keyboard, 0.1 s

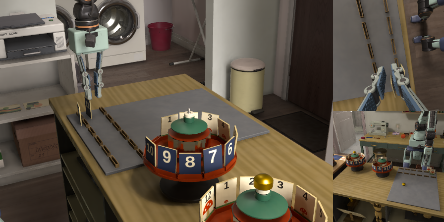R -223 461 1204, -1 100 -1, -87 -1 -49, 16. Base. Camera 582, -1 40 92, 100 3 0

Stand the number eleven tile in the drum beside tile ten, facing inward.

> a8 f5 w16
